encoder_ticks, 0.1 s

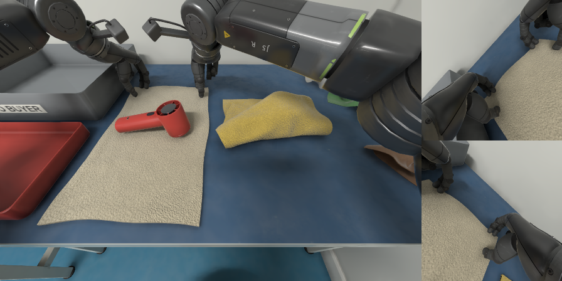R joints 138 4 -97 57 -98 70 -129, 754 32 796, 0 1 -100, 99 11 1, 36, tips 15 21 124, 24 72 125, 6 72 125, -10 40 66, -22 39 60. L joints 137 39 -95 72 90 -65 20, 754 223 796, 1 -1 -100, -96 27 -1, 32, tips 15 -24 124, 24 -72 125, 6 -71 124, -10 -40 64, -21 -39 58. Torso joints 20. Base. Head 0 20. Camera 331 1 1034, 66 0 -75, 0 -100 0
3620,2092,940,2699,932,2846,575,36,15,21,124,24,72,125,6,72,125,-10,40,66,-22,39,60,3606,2494,972,2872,3068,1304,2274,32,15,-24,124,24,-72,125,6,-71,124,-10,-40,64,-21,-39,58,20,0,0,2048,2049,2275

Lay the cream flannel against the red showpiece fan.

3620,2094,938,2706,932,2848,579,27,15,27,124,24,67,125,6,68,125,-11,40,66,-21,38,60,3606,2496,971,2876,3068,1302,2274,2,17,-48,116,22,-59,122,6,-59,121,-10,-40,62,-21,-39,55,20,0,0,2048,2048,2275
